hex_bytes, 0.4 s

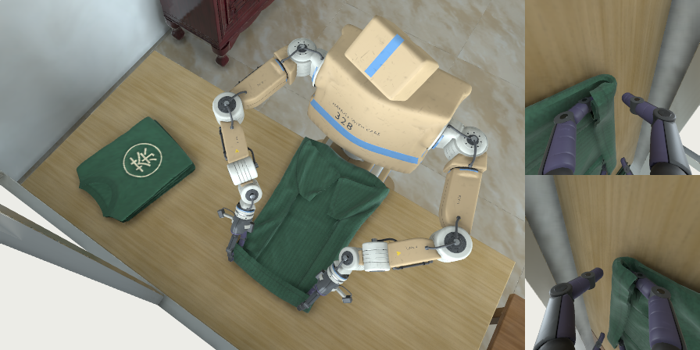R -83 1299 274, -22 69 -69, 40 71 58, 26, tips 0 -22 146, 0 20 146. L 137 1300 122, -56 69 -45, -41 -71 -58, 27, tips 0 22 146, 0 -21 147. Base. Camera 2117, 1 92 39, 100 -1 0

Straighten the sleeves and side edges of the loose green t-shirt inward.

7FF7BD800800800800B028007B38048008447FF80183D802800800800B0A8008448028007C0801800800800
